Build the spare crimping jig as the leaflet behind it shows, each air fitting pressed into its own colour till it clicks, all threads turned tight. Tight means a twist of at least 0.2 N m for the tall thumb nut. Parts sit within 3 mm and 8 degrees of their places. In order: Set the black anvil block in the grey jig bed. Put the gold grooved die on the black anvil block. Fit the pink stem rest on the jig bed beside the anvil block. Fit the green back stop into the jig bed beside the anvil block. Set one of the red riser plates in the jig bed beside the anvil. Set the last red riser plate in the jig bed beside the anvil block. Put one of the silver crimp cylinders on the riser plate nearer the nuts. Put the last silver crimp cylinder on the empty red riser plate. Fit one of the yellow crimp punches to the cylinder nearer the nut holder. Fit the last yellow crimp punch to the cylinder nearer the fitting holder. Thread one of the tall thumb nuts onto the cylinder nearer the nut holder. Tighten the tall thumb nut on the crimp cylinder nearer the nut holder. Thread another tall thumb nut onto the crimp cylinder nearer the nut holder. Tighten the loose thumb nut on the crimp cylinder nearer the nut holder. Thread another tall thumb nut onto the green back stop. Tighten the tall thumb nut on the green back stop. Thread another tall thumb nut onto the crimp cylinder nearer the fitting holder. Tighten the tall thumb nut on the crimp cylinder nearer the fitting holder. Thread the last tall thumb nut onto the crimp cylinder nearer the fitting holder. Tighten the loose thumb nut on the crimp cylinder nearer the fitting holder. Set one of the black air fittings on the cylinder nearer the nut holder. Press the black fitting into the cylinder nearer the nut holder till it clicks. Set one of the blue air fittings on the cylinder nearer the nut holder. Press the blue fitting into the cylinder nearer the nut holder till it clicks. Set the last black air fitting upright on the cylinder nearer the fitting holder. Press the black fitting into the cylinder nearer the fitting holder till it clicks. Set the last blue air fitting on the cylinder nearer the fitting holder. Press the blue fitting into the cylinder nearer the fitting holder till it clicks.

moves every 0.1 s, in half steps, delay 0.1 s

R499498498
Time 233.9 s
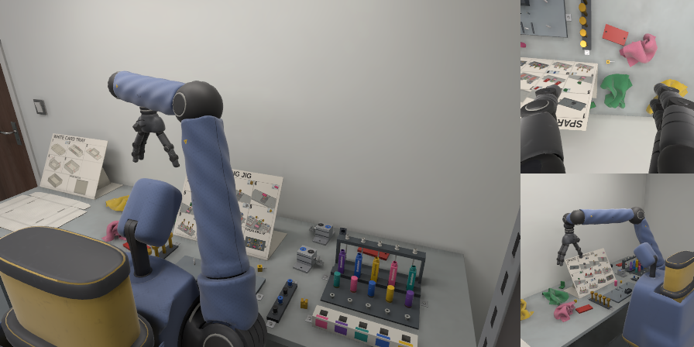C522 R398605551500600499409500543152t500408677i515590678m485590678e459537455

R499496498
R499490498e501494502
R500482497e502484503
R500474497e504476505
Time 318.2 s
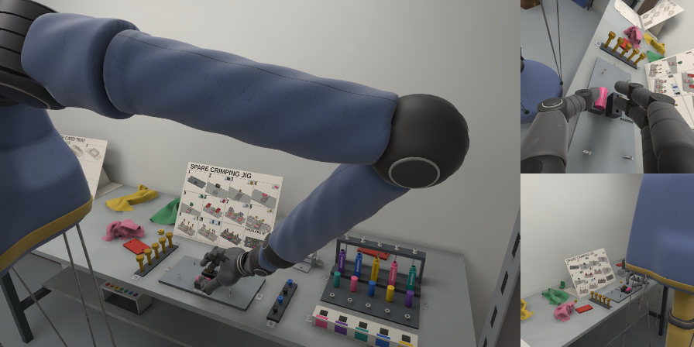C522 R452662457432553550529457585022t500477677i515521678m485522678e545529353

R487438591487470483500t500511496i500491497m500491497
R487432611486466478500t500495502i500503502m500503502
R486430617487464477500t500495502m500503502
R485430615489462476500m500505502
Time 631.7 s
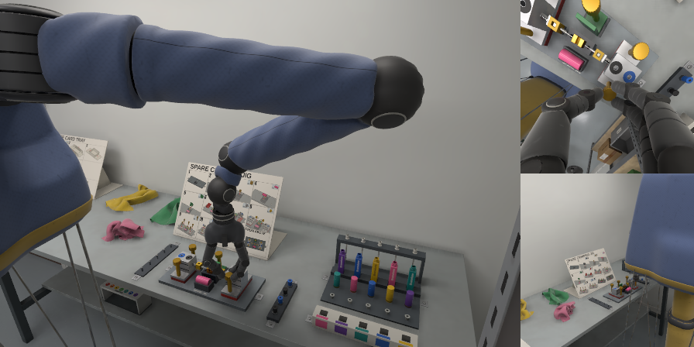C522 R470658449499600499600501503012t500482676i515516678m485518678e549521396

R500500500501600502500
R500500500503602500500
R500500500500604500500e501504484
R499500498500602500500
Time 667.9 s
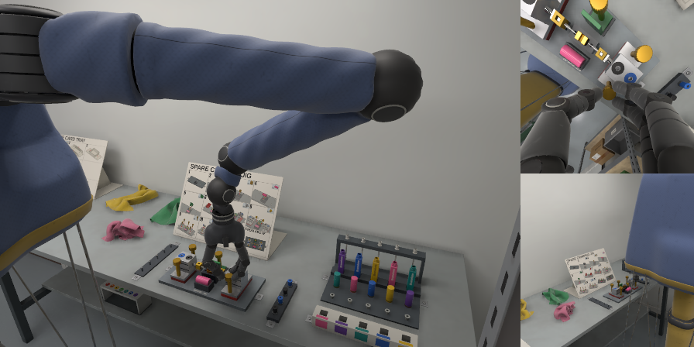C522 R470659449499600499600501509015t500481677i515518678m485519678e549519398

R498496501500600500500t500526487i500481492m500477490
R498496501500600500500
R498496501499600498500t500526487m500477490e501502494
R498496501499600498500
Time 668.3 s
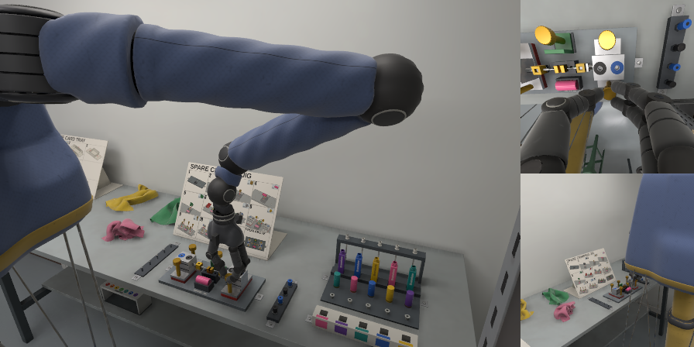C522 R470659450499600499581500441011t500483675i515515677m485517678e549520397

R498496501500600500500
R499496498500600500500e502500483
R499496498500602500500
R499496498500602500500
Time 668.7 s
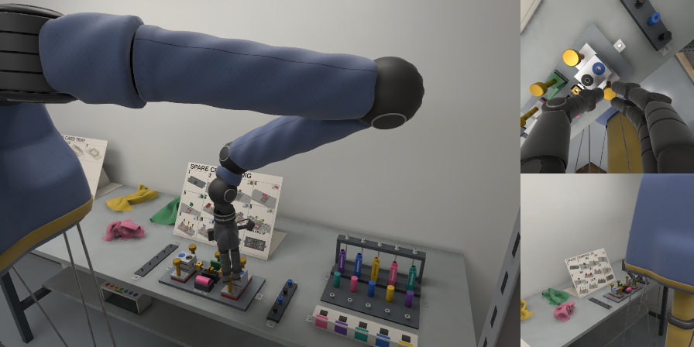C522 R471659450499600499521499402010t500483675i515515677m485517678e549521396

R499496498500600500500e501500484
R499496498500600500500
R499496498499602498500
R498496497500600500500e497504487
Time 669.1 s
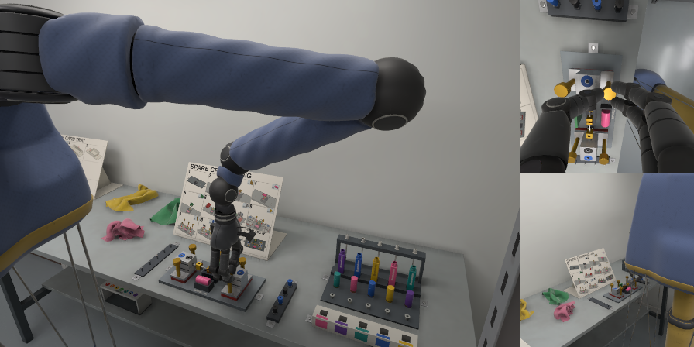C522 R471659450499600499450499413010t500483675i515516677m485517678e549521395

R497496500500600500500
R497496500500600500500
R497496500500602500500e500502487
R498496501500600500500
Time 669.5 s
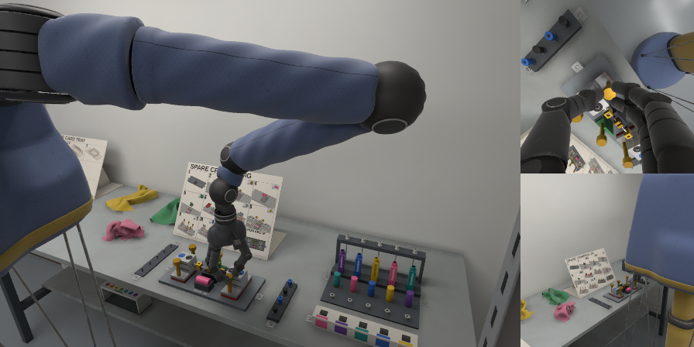C522 R471659449500600499405499469010t500483675i515516677m485517678e549523394

R498496501500602500500
R498496501500602500500e502500483
R498496501500600500500
R500496500502602499500
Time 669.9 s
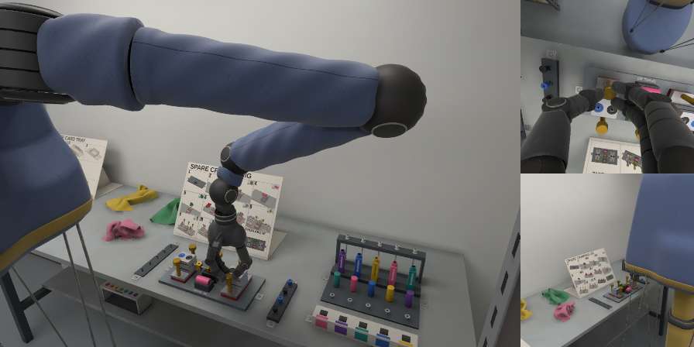C522 R471659449499600499408500540010t500483675i515515677m485517678e549524392

R499496498502602499500e499500483
R499496498502602499500
R500496500500602500500
R500498500500600500500e502500483
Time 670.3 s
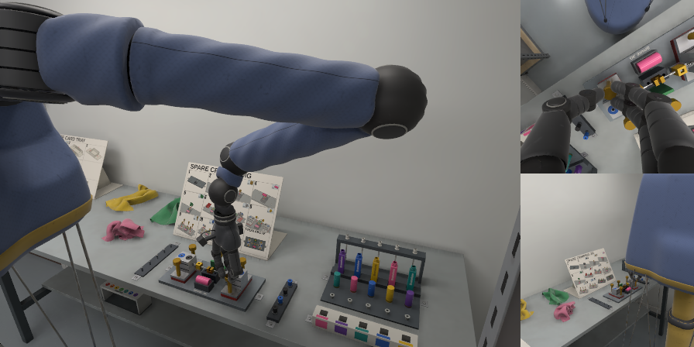C522 R471659448499600499458501591009t500484675i515515677m485517678e549524391

R500498500502600499500
R500498500502600499500
R500500500500600500500t500522489e499502488
R499504496500598500500m500481492
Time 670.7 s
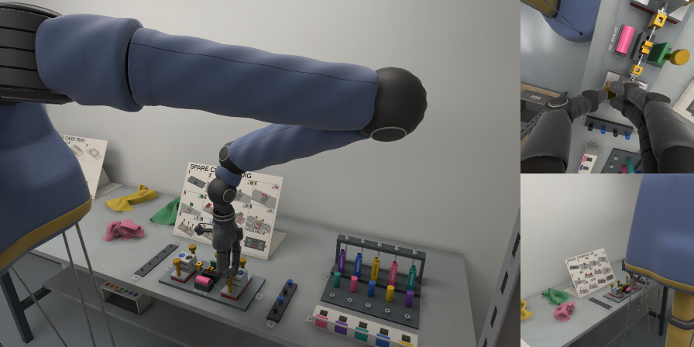C522 R470658448499600499527501596000t500491672i515513676m485515677e549525390

R501506494499576498500
R502506493499538498500
hold
R504506492
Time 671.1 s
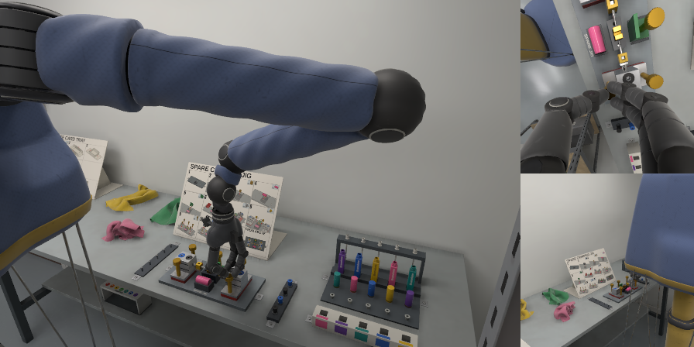C522 R470658449499600499570502571000t500492672i515508674m485516677e549526390

Rm500479491
R504504492t500513494i500493497m500482493
R504502492t500500499i500503501m500493497
R504500492t500487504i500514503m500505500
Rt500483505i500517504m500508501
